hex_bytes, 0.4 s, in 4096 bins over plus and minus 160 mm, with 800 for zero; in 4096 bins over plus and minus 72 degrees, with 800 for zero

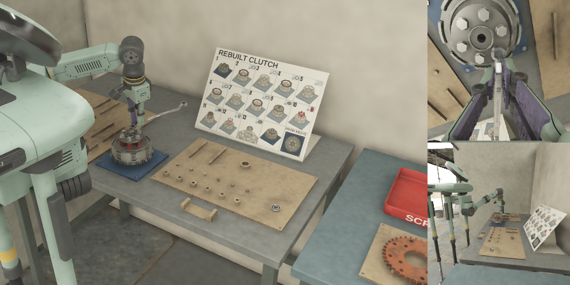R -219 730 1295, 0 99 16, -63 -12 77, 10. Base. Camera 856, 1 53 85, 100 -3 0

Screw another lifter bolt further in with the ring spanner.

8718917F9799874463FFF800800800
